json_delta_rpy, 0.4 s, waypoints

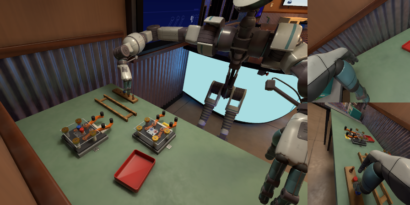R 483 -553 72, -1 1 -100, 71 71 0, 23, tips 21 28 153, 22 88 155, 9 54 93. L 811 219 240, 0 0 -100, -100 0 0, 119, tips 21 14 152, 30 -130 154, 6 -130 154. Base. Camera 1167 80 600, -70 -43 -56, -55 84 4

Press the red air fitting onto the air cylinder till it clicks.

{"right": {"position": {"x": 0.2, "y": 0.2, "z": -22.6}, "rotation": {"roll": -0.4, "pitch": -0.4, "yaw": 0.0}, "thumb": {"thumb_x": -0.2, "thumb_y": -0.2, "thumb_z": 0.0}, "index": {"index_x": -0.2, "index_y": 0.1, "index_z": 0.0}, "middle": {"middle_x": -0.1, "middle_y": 0.2, "middle_z": -0.6}}, "left": {"position": {"x": 0.1, "y": -0.2, "z": 0.8}, "index": {"index_x": 0.0, "index_y": 0.1, "index_z": 0.0}, "middle": {"middle_x": 0.0, "middle_y": 0.1, "middle_z": 0.0}}, "base": {"forward": -0.2, "left": -0.1, "turn_left": 0.0}}
